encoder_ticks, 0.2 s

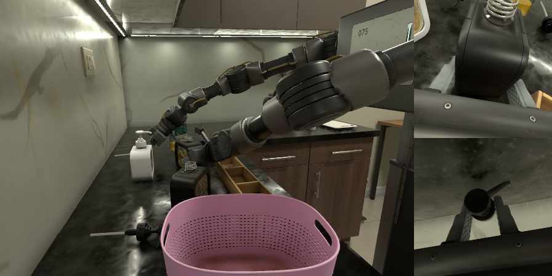R joints 75 29 -105 40 -20 -1 100, 820 -388 35, 71 7 -70, -11 99 -2, 33. L joints 71 -7 -118 60 6 -8 -90, 614 -225 46, 41 -80 -44, -89 -45 0, 64. Torso joints 800. Camera 651 585 331, -11 -96 -25, -99 12 -3
2898,2378,857,2499,1818,2042,3188,33,2861,1969,702,2726,2111,1958,1027,64,800

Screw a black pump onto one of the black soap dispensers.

2968,2425,813,2619,1776,2019,3119,0,2861,1968,702,2724,2110,1959,1027,54,801
